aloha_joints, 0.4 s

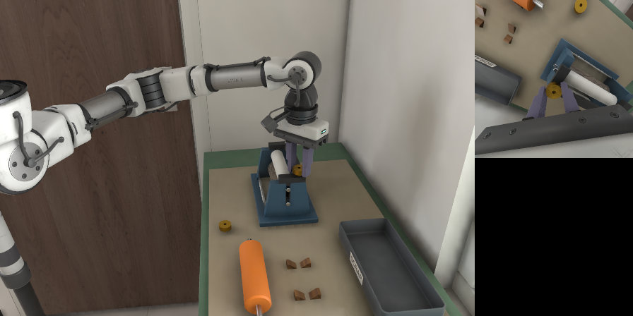R joints -52 89 81 92 -89 -99 -71, 783 61 150, 0 1 -100, -51 86 0, 28. Torso joints 638. Base. Camera 463 -614 583, 22 85 -48, 96 -28 -5
[-0.909, 1.548, 1.409, 1.613, -1.549, -1.736, -1.234, 0.26, 0.638, 0.000, 0.000, 0.000]

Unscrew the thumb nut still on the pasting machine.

[-0.915, 1.536, 1.398, 1.621, -1.537, -1.735, -2.114, 0.17, 0.638, 0.000, 0.000, 0.000]
